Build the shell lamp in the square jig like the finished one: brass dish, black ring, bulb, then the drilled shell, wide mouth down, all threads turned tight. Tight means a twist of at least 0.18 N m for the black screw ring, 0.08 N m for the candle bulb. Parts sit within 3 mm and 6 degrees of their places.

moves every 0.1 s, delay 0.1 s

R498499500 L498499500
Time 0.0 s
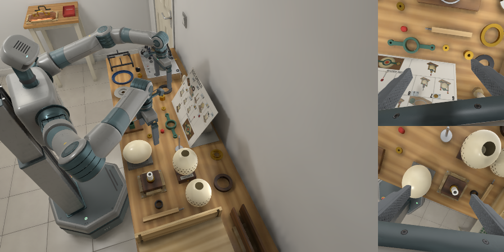C549 R458712421500600500556500417128e425645343 L466726532500600500444500583128e386671561

B501498496
B503493487
B507485473
B510477459
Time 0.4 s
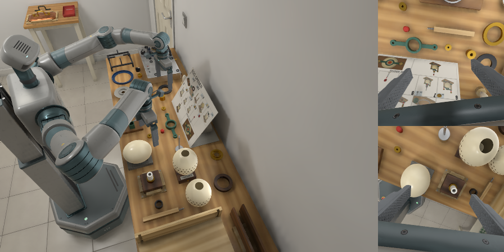C549 R459712415500600500553500415128e423646337 L470725526500600499447500585128e393671556

B513470446
B515464436
B516460429
B517457423
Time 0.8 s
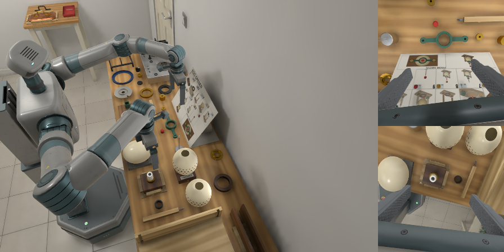C549 R464712376500600500535500407128e414646311 L497726482499600500464500593128e422671532

B517455420
B517455420
B516457424
B515461429
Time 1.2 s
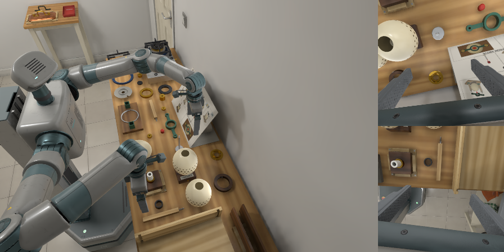C549 R459712338500600501516501401128e396646281 L513726435499600500484500599128e452671495

B514465436
B512471446
B510478459
B507485473
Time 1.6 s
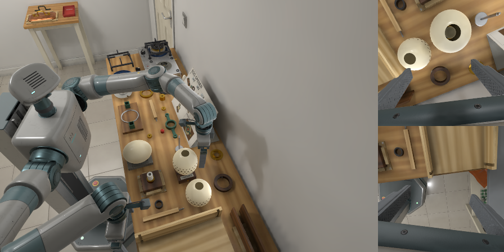C549 R450712307500600501500501400128e379645263 L519726394500600501500499600128e468671465

B504493486
hold
hold
R499498502
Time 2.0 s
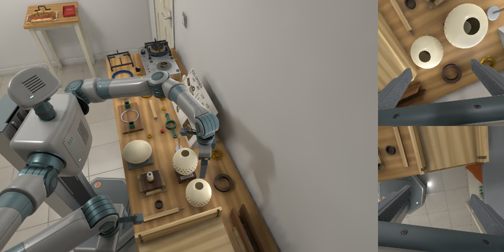C549 R449712305500600500498500400128e376645260 L519725392500600500502500600128e471671461

hold
hold
hold
hold
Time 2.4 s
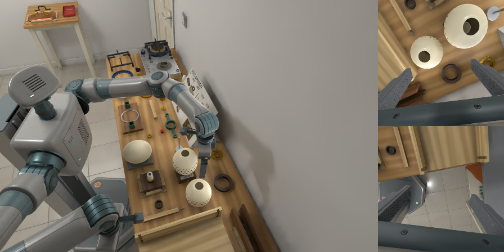C549 R449712304500600500498500400128e376645260 L519726391500600500502500600128e471671460

hold
hold
hold
hold
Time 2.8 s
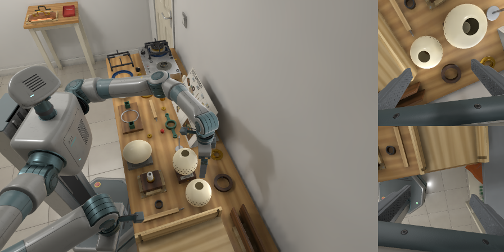C549 R449712305500600500498500400128e376645260 L519726391500600500502500600128e471671460

L502506507500494500464
L506513515500488500500
L511524526500484500500
L515532533499483499500
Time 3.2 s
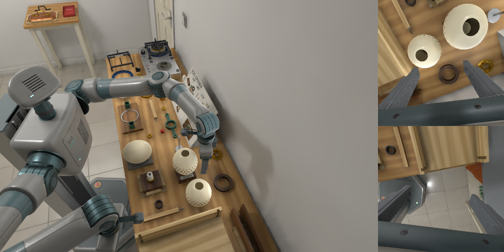C549 R449712305500600500498500400128e376645260 L521729395500600500491500600092e471673464

L517539538499482499500
L519542541500482500500
L519543541500482500500e504523525
L520543541500483500500
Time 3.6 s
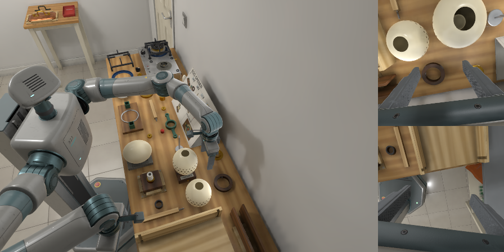C549 R449712305500600500498500400128e376645260 L528744408500600500470500595092e474681474

L520543542500483500500
L520542543500483500500
L520543543500482500500
L520543542500482499500
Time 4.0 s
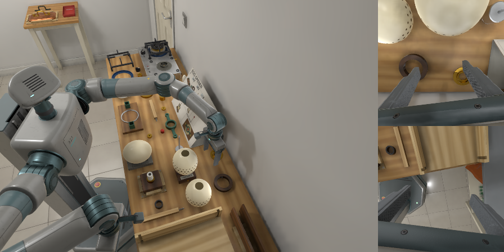C549 R449712305500600500498500400128e376645260 L535759422500600500451500587092e474690482

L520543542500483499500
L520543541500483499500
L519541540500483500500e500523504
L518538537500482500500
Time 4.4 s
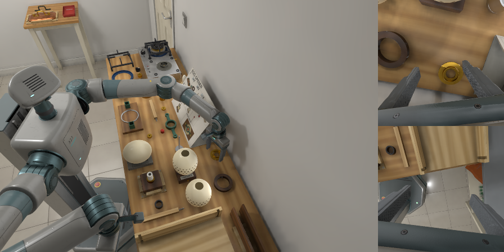C549 R449712305500600500498500400128e376646260 L542774436500600500434500575092e474699487

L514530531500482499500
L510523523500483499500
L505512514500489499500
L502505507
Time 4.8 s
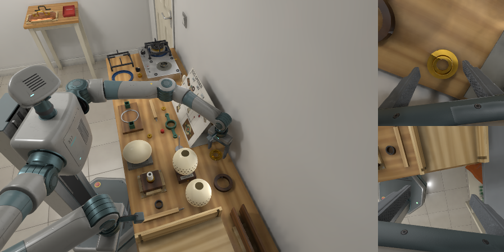C549 R449712305500600500498500400128e376645260 L547783445500600500420500561092e473704488

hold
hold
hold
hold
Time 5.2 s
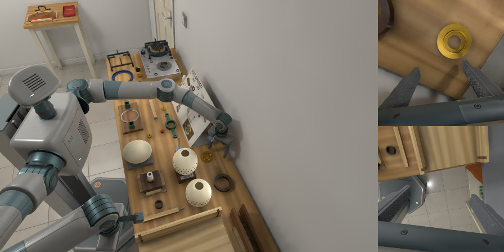C549 R449712305500600500498500400128e376645260 L547784445500600500420500560092e473704488

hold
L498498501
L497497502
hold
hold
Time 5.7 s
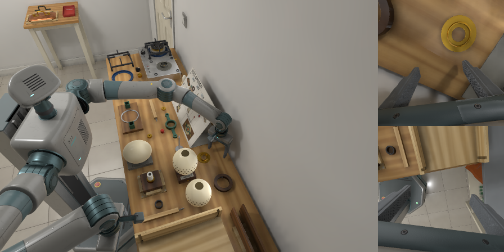C549 R449712305500600500498500400128e376645260 L546783446500600500420500560092e473704489

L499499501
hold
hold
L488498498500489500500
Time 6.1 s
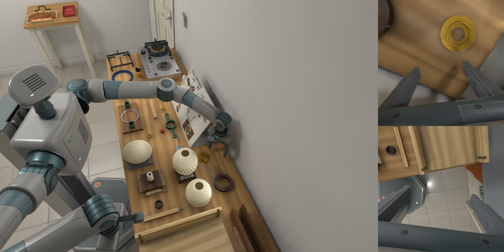C549 R449712305500600500498500400128e376645260 L547783446500600500420500560092e473704489

L477496495500477500500
L464494491500464500500e496494526
L457494489500458500500e495492527
L457498489500458501500e495492522
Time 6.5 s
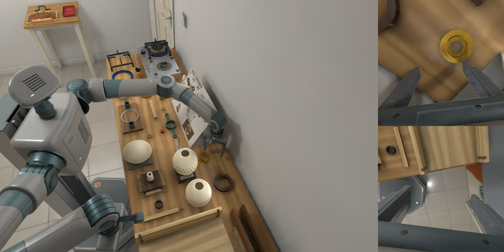C549 R449712305500600500498500400128e376646260 L537782443501600500404500529092e472702497

L464503491500461501500
L477505494499472501500
L488504497
hold
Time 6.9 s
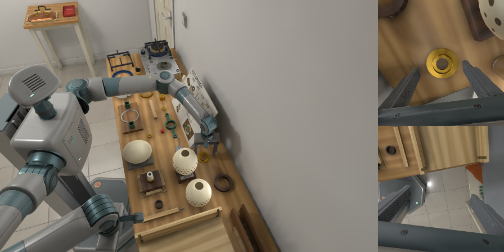C549 R449712305500600500498500400128e376645260 L528783440500600500400500492092e471701502

L498500501500499500500
L499499501
hold
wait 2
L499507501
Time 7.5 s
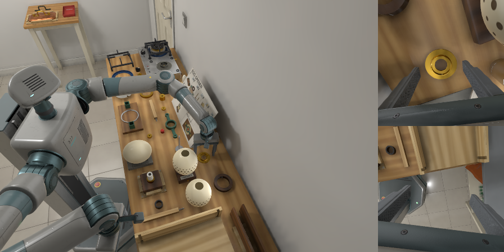C549 R449712305500600500498500400128e376645260 L528783440500600500400500492092e471701502

L499514500
L499518500
L500515500
L499509501
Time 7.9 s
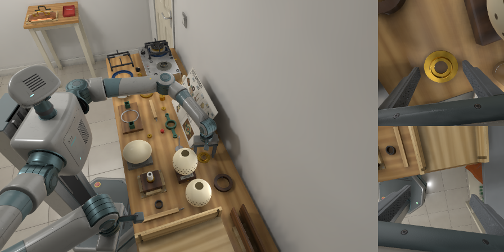C549 R449712305500600500498500400128e376645260 L528789440500600500400500492092e471704501

hold
hold
L499499501
hold
L499499501500500500475
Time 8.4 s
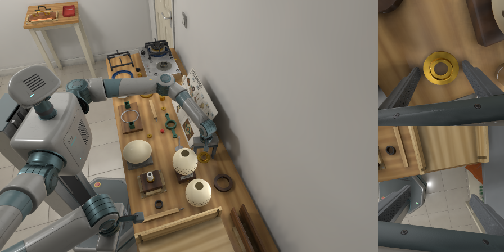C549 R449712305500600500498500400128e376645260 L528790440500600500400500492092e471705501

hold
hold
hold
L499497500499501500492
L499488500499504500500
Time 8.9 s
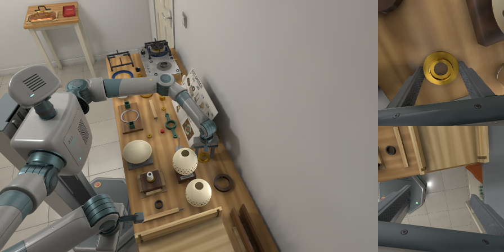C549 R449712305500600500498500400128e376645260 L527790440500600500400500493074e471705501

L499476501499508500500
L498459501500510500500
Re502499501 L496446501500511500500e500470503
L493436501500511500500e499463504
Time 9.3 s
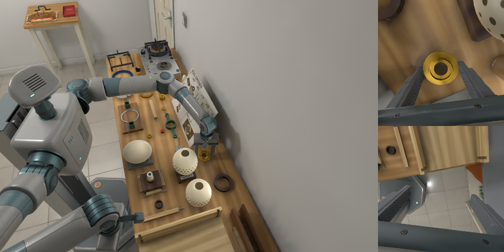C549 R449712305500600500498500400128e376645260 L527776440500600500400500504074e470699503

L490432501500511500500
L486431501500511500500
L481432500500510500500
L475435500500510501500
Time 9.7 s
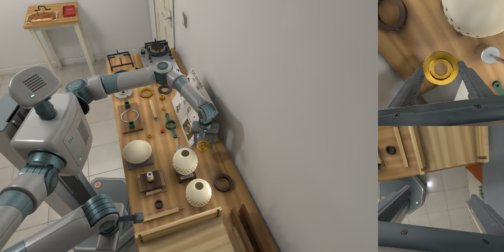C549 R449712305500600500498500400128e376646260 L523756440500600500401500516074e469686506

L469438499500511501500e492466509
L461444497500511501500
L454450495500511500500
L446461490500511500500
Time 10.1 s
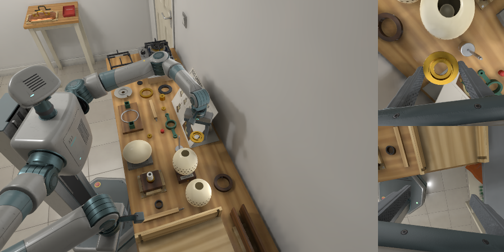C549 R449712305500600500498500400128e376645260 L509734438501600500405501530074e465675511

L440472486500511501500
L437485480500511501500e496487500
L437495475500511501500e499490494
L438503469500511501500
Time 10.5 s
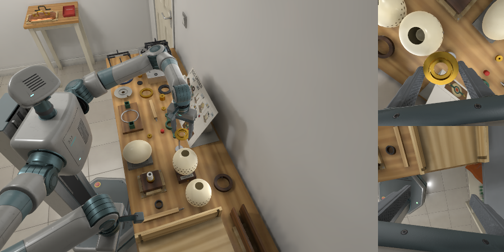C549 R449712305500600500498500400128e376646260 L488729431501600500409501542074e463669512

L441507463500511501500
L444509459500511501500
L447510455500511501500
L452513452499511501500
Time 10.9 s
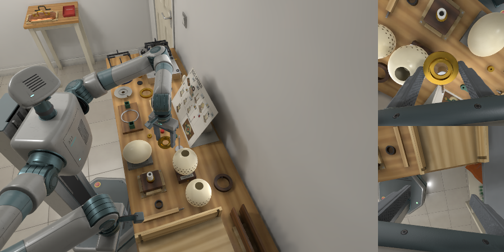C549 R449712305500600500498500400128e376645260 L472732418501600501415500552074e466667503

L457519451499510501500
L465532456499510501500
L473544463500511501500
L482553474499511500500
